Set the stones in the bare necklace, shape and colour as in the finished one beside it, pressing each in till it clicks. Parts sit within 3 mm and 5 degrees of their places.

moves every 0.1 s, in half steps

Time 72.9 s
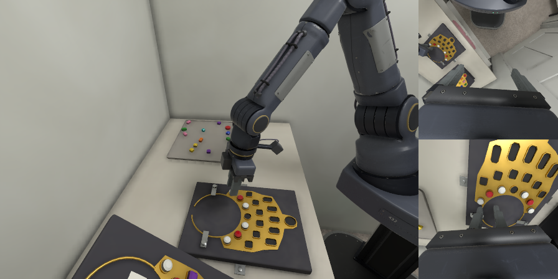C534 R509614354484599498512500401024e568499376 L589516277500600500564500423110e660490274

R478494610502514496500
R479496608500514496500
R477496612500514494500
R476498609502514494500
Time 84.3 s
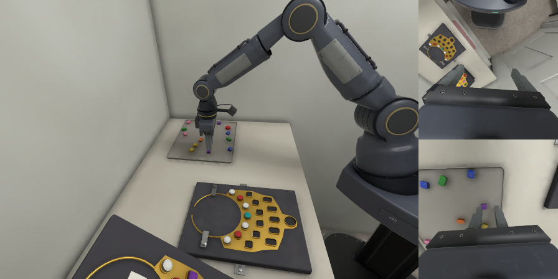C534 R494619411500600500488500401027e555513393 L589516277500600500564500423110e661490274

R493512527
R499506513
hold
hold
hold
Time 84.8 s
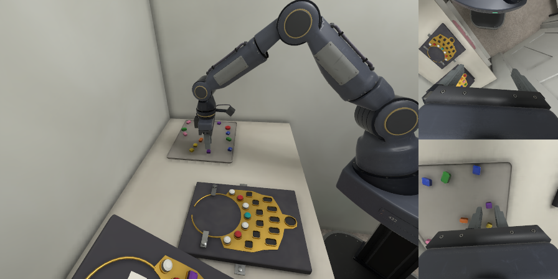C534 R493621414500600500488500401027e553516394 L589516276500600500564500423110e661490274

R501510498500496500500
R501524498500492500500
R501526498
R501518498
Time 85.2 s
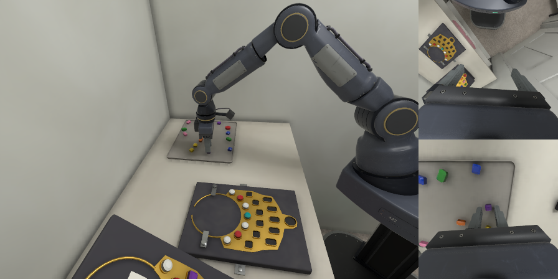C534 R493625414500600500492500400027e552518395 L589516277500600500564500423110e661490274

R503512499
R503508499
hold
hold
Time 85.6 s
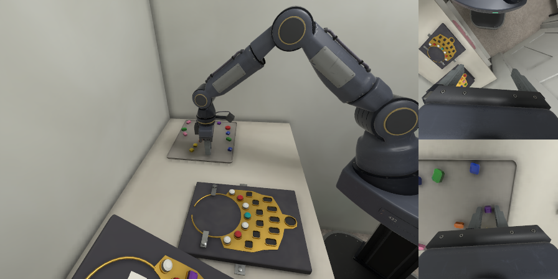C534 R493627413500600500492500400027e551519395 L589516277500600500564500423110e661490274

R502496501499500502472
hold
hold
hold
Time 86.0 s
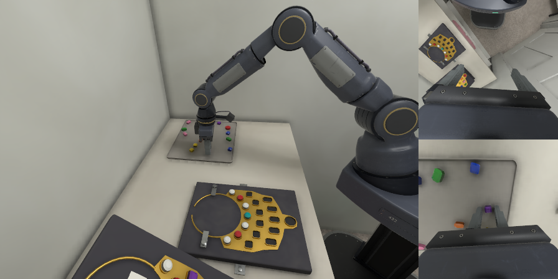C534 R493627414500600500492500400027e551519395 L589516277500600500564500423110e661490274

hold
hold
hold
hold
R503486499
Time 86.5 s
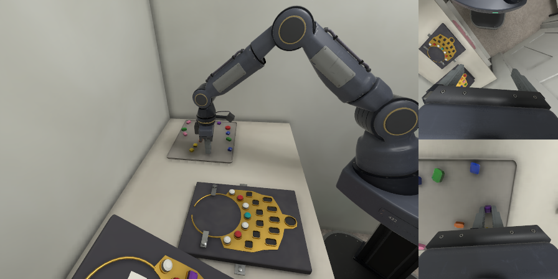C534 R493627414500600500492500400015e551519395 L589516277500600500564500423110e661490274

R505472498
R511458485
R520452467
R532454444501502498500
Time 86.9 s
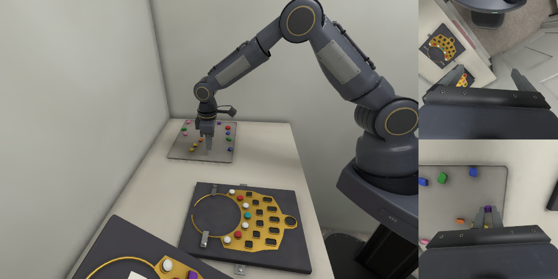C534 R494619410499600500492500400015e555513393 L589516277500600500564500423110e661490274

R540462426501504498500
R544472416500504500500
R546480415500504500500
R546486415
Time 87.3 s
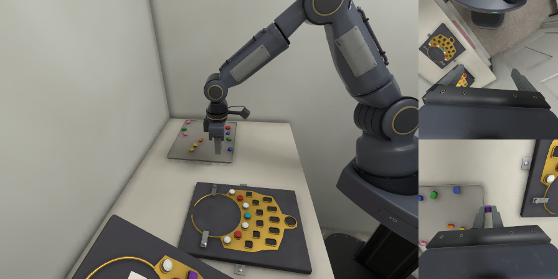C534 R503613393500600500489500401015e564504388 L589516276500600500564500423110e661490274

R548490412500504500500
R548494412
R547496413498504499500e522486490
R547502413498504499500
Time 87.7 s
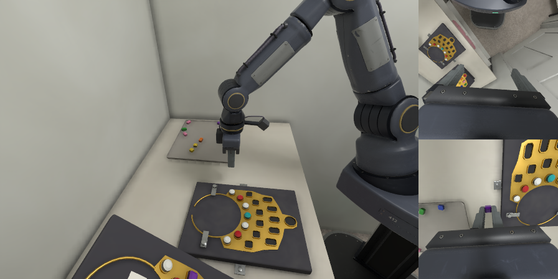C534 R513612374500600500486500401015e570500384 L589516276500600500564500423110e660490274

R545506417500504500500
R541512424
R534516438500502500500
R524518458
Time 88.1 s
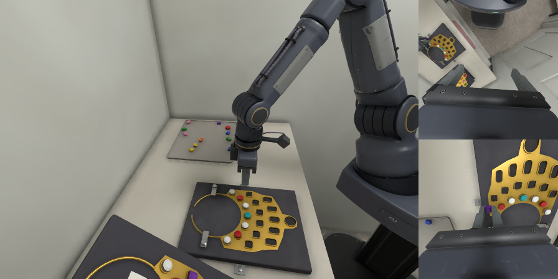C534 R521615358500600500484500401015e570499379 L589516276500600500564500423110e660491274

R516514476
R508508490
R503502497
hold
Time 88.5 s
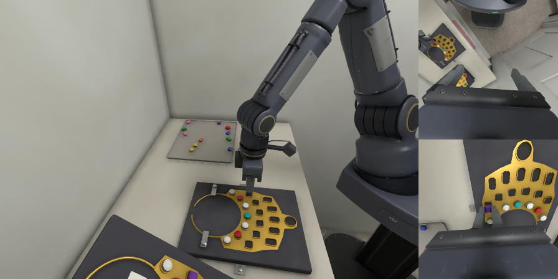C534 R523617354500600500484500401015e569499377 L589516276500600500564500423110e660491274

hold
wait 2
R502510501
R502520501
R502522501
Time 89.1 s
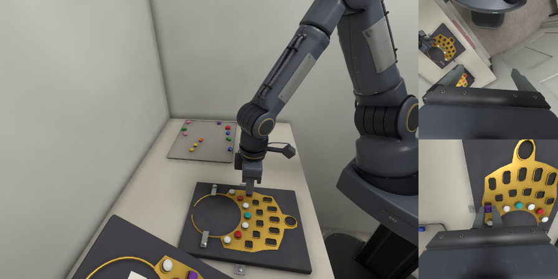C534 R523619354500600500484500401015e568500377 L589516276500600500564500423110e660491274

R504518502
R502514501
R502514501
R502518501
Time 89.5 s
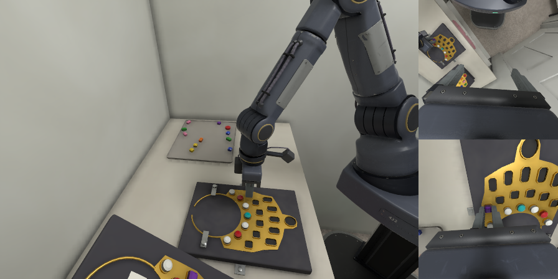C534 R523622355500600500484500401015e566501376 L590516276500600500564500423110e660490274

R502526501
R502524501
hold
R502520501500502500500
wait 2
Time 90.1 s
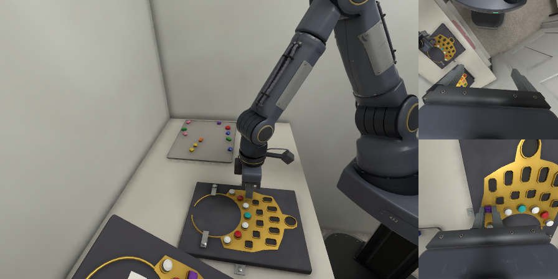C534 R523623354500600500483500401015e565502375 L590516276500600500564500423110e660491274

R502510501
R502498501
R502496501
R502494501
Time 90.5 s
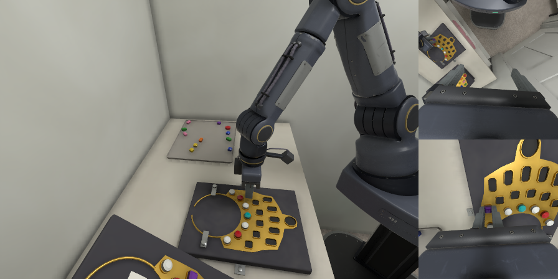C534 R523623354500600500483500401015e565502375 L589516276500600500564500423110e660491274

hold
hold
hold
hold
R502492501
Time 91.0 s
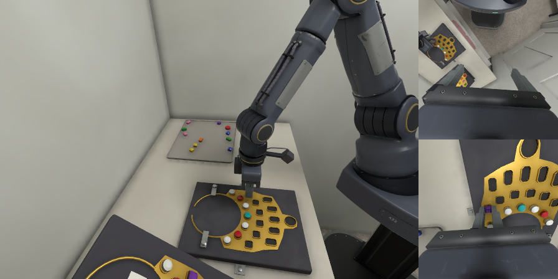C534 R523623355500600500483500401015e566501376 L589516276500600500564500423110e660491274

R502484501
R503482499
R503482499
R502484501
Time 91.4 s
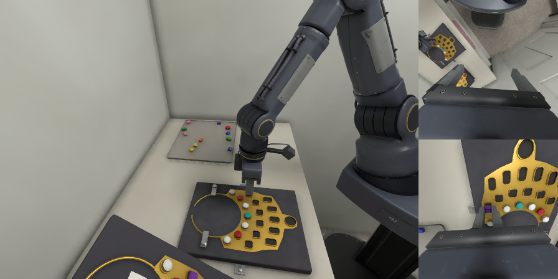C534 R523619354500600500483500401015e568500377 L589516276500600500564500423110e660491274

R502484501
R502488501
R503492499
hold
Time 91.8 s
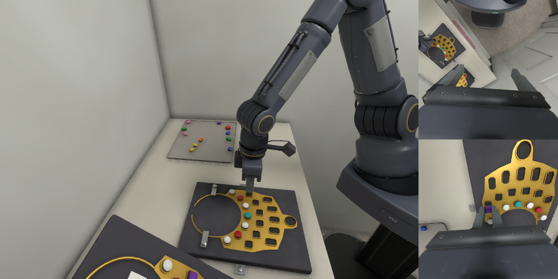C534 R523617354500600500483500401015e569499377 L589516276500600500564500423110e660491274

hold
R502498501
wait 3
R502512501
R502524501
R502524501
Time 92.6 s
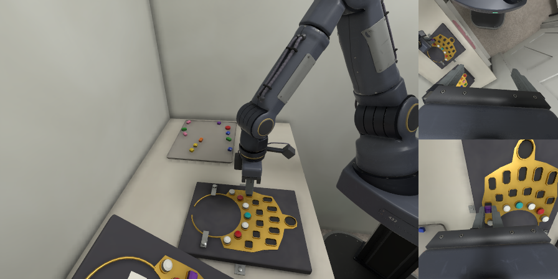C534 R523620355500600500483500401015e568500376 L589516276500600500564500423110e660491274

R504516500
R504510500
R502508501500500500510
R502504501500500500506
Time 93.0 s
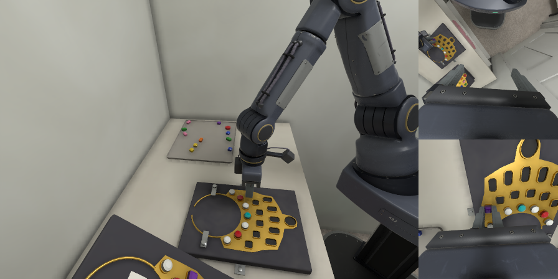C534 R523623355500600500483500401015e566501375 L589516276500600500564500423110e660491274

hold
hold
hold
hold
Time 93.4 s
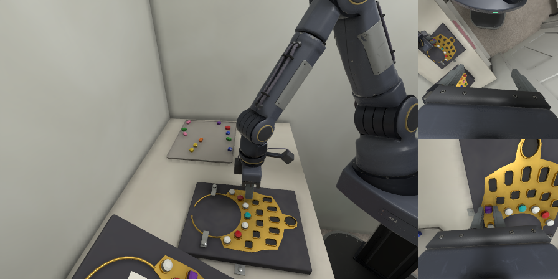C534 R523623355500600500483500401021e565501375 L589516276500600500564500423110e660491274

hold
R503496499
R504494500500500500479
R504494500
hold
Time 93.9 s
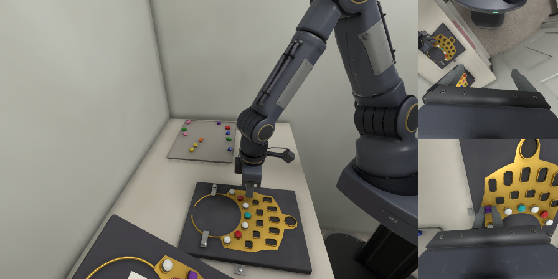C534 R523622354500600500483500401015e566501376 L589516276500600500564500423110e660491274

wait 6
R504500502
hold
hold
hold
R504504502
R504512502
R504520502
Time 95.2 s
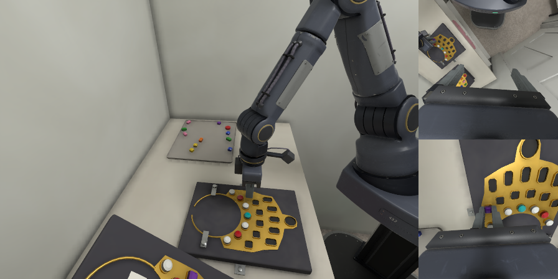C534 R523623355500600500483500401015e566501375 L590516276500600500564500423110e660490274

R504528502
R504528502
hold
hold
hold
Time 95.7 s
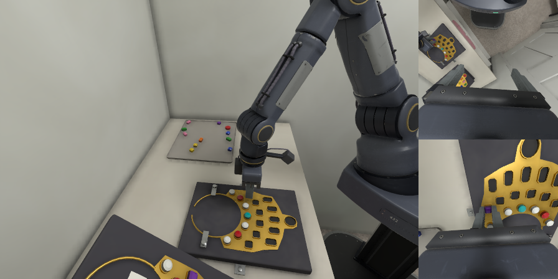C534 R523623354500600500483500401015e565502375 L590516276500600500564500423110e660490274

R504514502
R504502502
R504498502
R504496502
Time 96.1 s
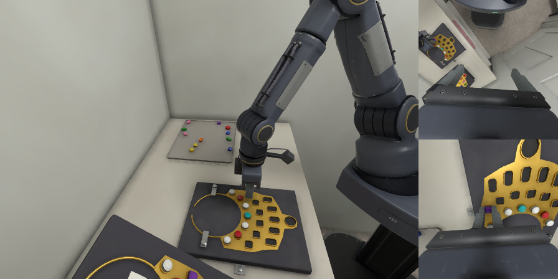C534 R523623354500600500483500401015e566502375 L589516276500600500564500423110e660491274

hold
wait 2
R504498502
R504500502500500500510
hold
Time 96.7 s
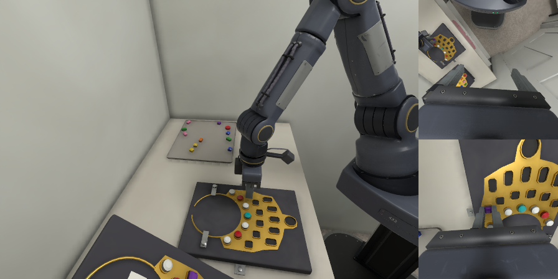C534 R523623354500600500483499401015e566501375 L589516276500600500564500423110e660490274

hold
hold
hold
hold
R502488501
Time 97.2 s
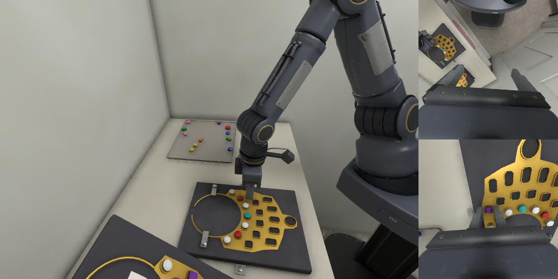C534 R524623355500600500483500401025e566501375 L589516276500600500564500423110e660491274

R502476505
R497468523501504503500
R494470545501512503500
R491476559502522505500
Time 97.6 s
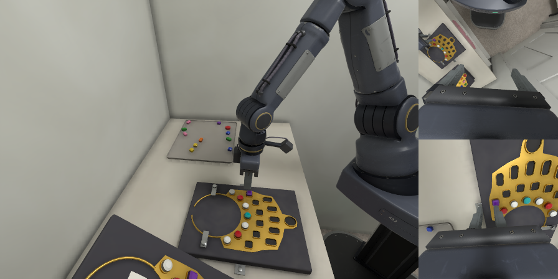C534 R522617361498600500477500403025e570499379 L589516276500600500564500423110e660491274

R489484567503532508503
R488488571502536510500
R487490573502538510500
R488492571505538509500
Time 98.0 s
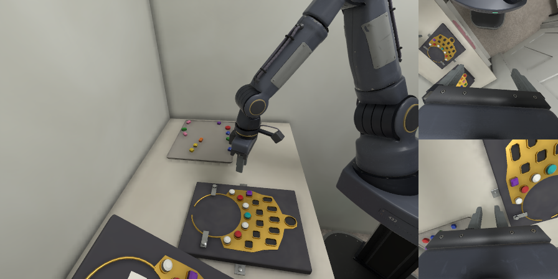C534 R519615377492600504452499412028e574497383 L589516277500600500564500423110e660491274

R490494572506538507500
R488496571506536507500
R490496572508536508500
R490496572508536508500
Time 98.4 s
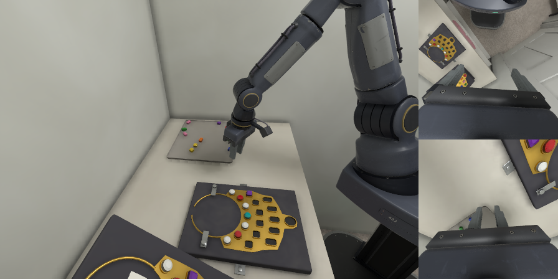C534 R516614392489599511429500429028e574497384 L589516276500600500564500423110e660491274

R489496573508538508500
R491498574508538508500
R491498574508538506500
R491498572508538506500
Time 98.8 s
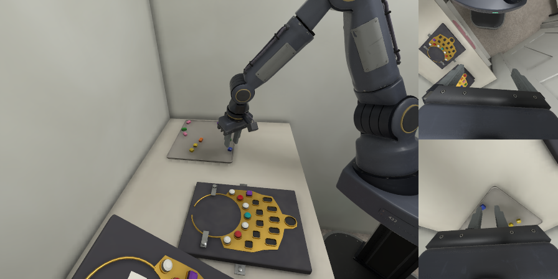C534 R514614408489598519412500452028e572498384 L589516277500600500564500423110e660491274

R491498572509538504500
R493500573509536504500
R491500572509536504500
R493500573510538502500
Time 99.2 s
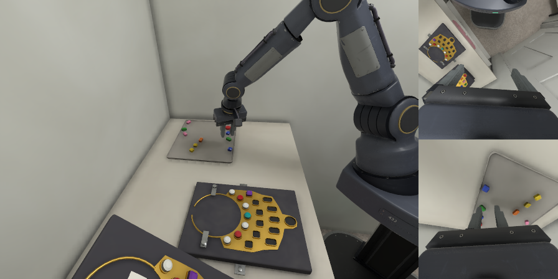C534 R511614424494596528402500478028e566502383 L589516277500600500564500423110e660491274

R494500571510536502500
R493500573510536502500
R494502571511538500500
R494502571511538500500e459538509
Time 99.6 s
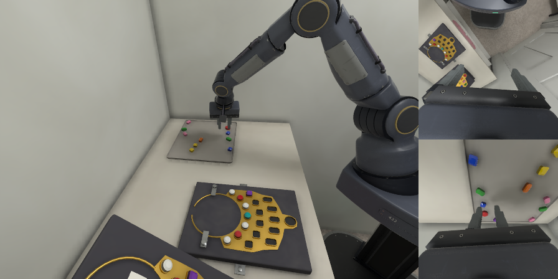C534 R510615440503593536400500506028e557509383 L589516277500600500564500423110e660491274

R492502570509536499500
R493502573509536499500
R494506571510536498500
R497506568510536498500
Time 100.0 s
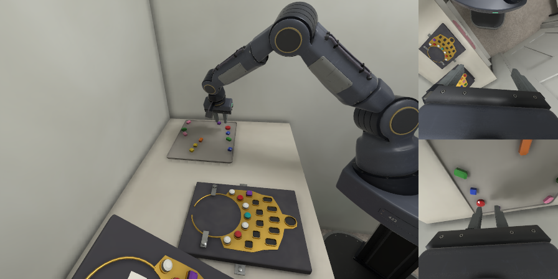C534 R508617455515591540406501533028e549519386 L589516277500600500564500423110e661490274

R497508568510538498500
R497508559508532497500
R497508549507526499500
R497508538504516500500
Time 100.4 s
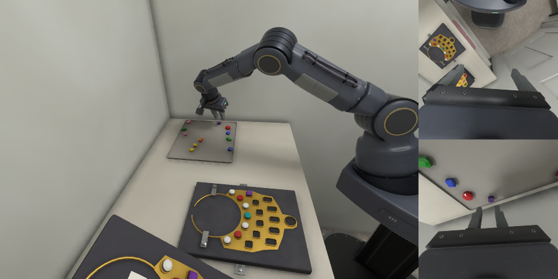C534 R507619468525588540416500554028e541532392 L589516277500600500564500423110e661490274

R499510528503506499500
R501506513
hold
hold
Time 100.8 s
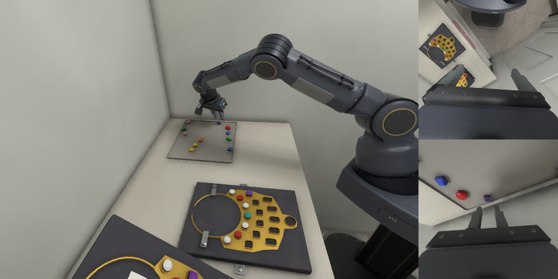C534 R506620470526588540416500555028e540536395 L589516276500600500564500423110e661490274

hold
hold
hold
R500498500
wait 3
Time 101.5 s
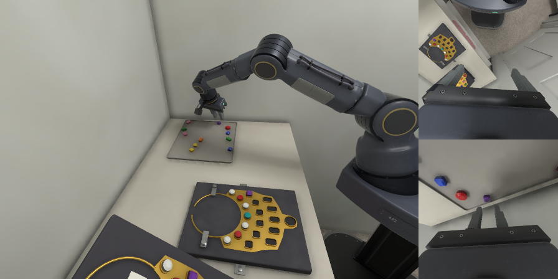C534 R506620470526588540416500555028e540536395 L589516277500600500564500423110e661490274

R503510497500504500500
R503522497
R505524498
R504518500
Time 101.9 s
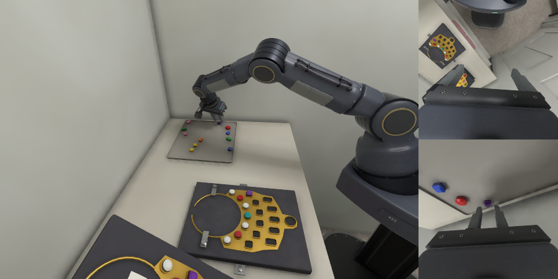C534 R506625470527588540417500556028e539538395 L589516277500600500564500423110e661490274

R503512499
R502508501
hold
hold
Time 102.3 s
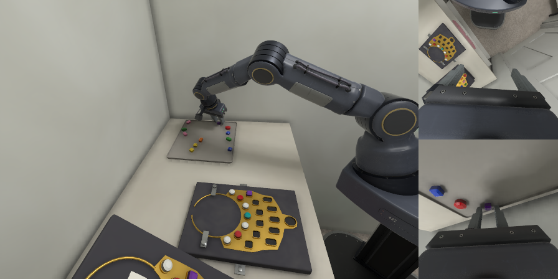C534 R506626470527588540417500556028e539540395 L589516277500600500564500423110e661490274

R503496499499502502472
hold
R503498499500500500500
hold
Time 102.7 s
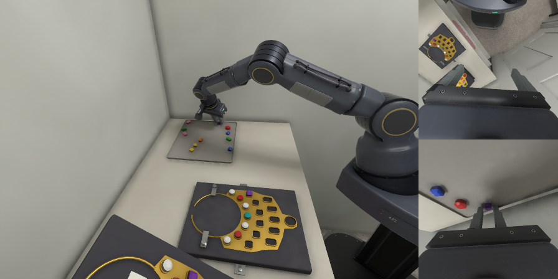C534 R506626470527588539418500557016e539540395 L589516277500600500564500423110e661490274

hold
hold
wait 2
R502484501
R502472496
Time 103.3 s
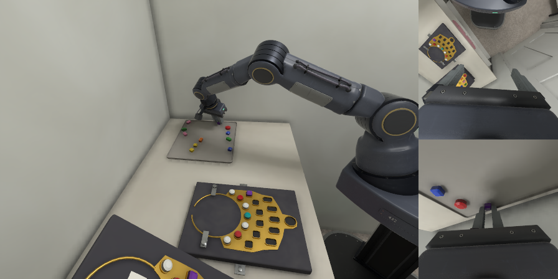C534 R506626470527588539418500557015e539539395 L589516277500600500564500423110e661490274

R504462476500496500500
R507460451500492500500
R508462430500480500500
R509470415500468500500
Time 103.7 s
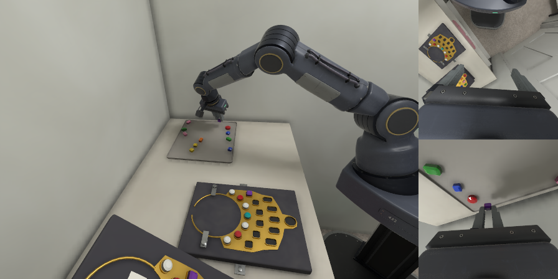C534 R507618460524588541413500550015e542528388 L589516276500600500564500423110e661490274

R508480408500464500500
R507484405500462500500
R506486407500462500500
R506486407500462500500
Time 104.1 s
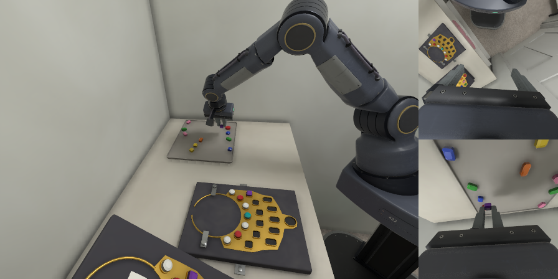C534 R508614440511588547403499524015e551514375 L589516276500600500564500423110e660490274

R506488407500464500500
R508490408500464500500
R508492404500462500500
R506492407501462498500
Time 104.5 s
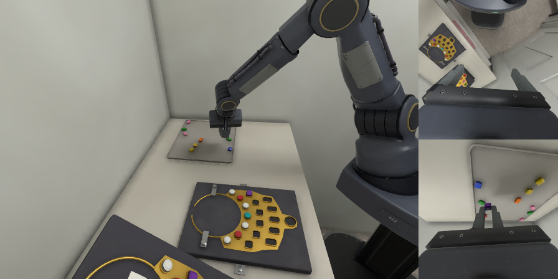C534 R509612420497588548400499495015e560505366 L589516276500600500564500423110e660490274

R507494405498462499500
R506494403498462499500e540474478
R508494404500462500500e536480476
R508496404500462500500e535482473
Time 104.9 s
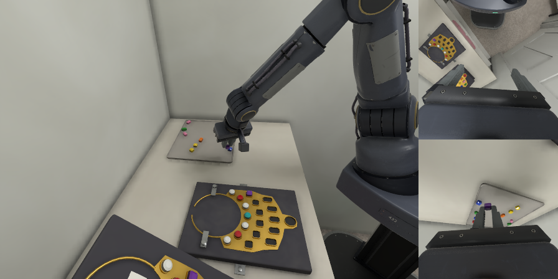C534 R510611399484588545406500467015e569500360 L589516277500600500564500423110e660490274

R507496405500464500500e530486474
R507496405500464500500e530490476
R507498401500462500500
R509500402500462500500
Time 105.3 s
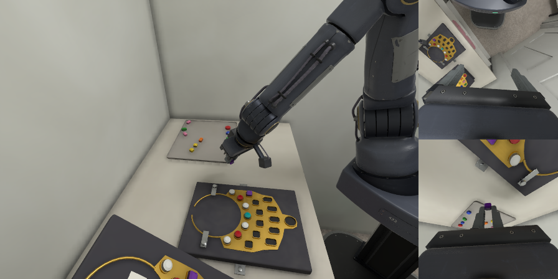C534 R511611378472588539419500442015e576497354 L589516276500600500564500423110e660491274

R507500401500462500500
R507500401500460500500
R509500402498460499500
R509500402498462499500
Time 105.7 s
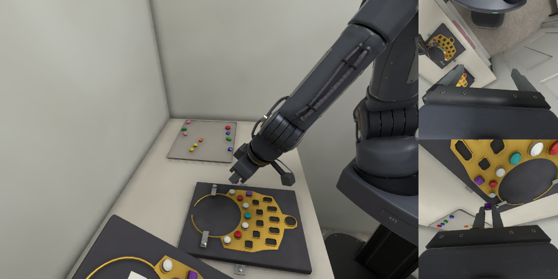C534 R512611356462588530439500421015e581497348 L589516276500600500564500423110e660491274

R509504400500462500500
R509506402499462502500
R509506402497462501500
R509506406500464500500
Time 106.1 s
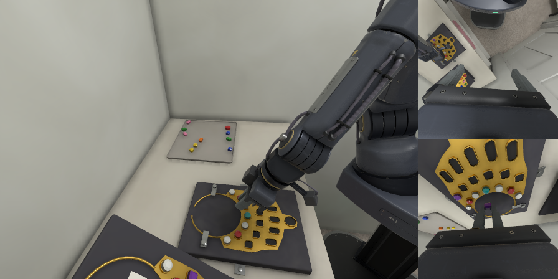C534 R514613335455588517464500407015e583498342 L589516276500600500564500423110e660491274

R508510414500466500500
R507512427500472500500
R506512450498484499500
R505510467
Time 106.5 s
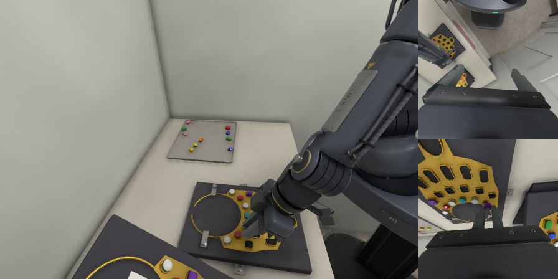C534 R515615319453588508483500401015e583500337 L589516276500600500564500423110e660491274

R502506484
hold
hold
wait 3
R501498503
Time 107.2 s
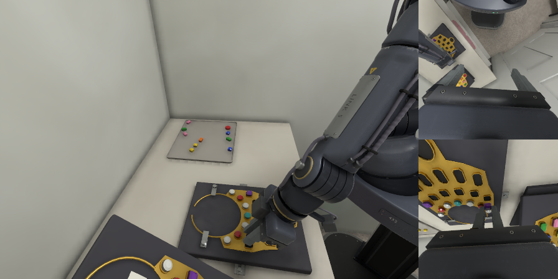C534 R515616317453588508483500401015e583501335 L590516276500600500564500423110e660491274

hold
hold
hold
R504512502
R504524500
